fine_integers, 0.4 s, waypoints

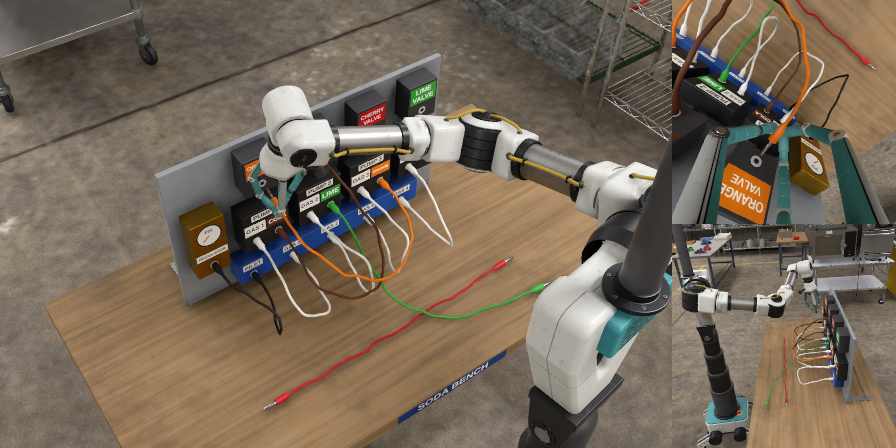R 681 78 312, 22 -1 -97, 3 100 0, 7, tips 0 -17 199, 4 3 196, -7 3 197. Base. Camera -272 755 1492, 51 -45 -73, -67 -74 -1
68052,7797,31237,418,29154,-39,732,0,-1733,19920,435,345,19646,-658,313,19685,0,0,0

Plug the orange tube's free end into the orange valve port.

68978,7621,31690,-86,29556,-26,1739,100,1366,18620,-466,-1655,18846,38,-1459,19074,1,16,1
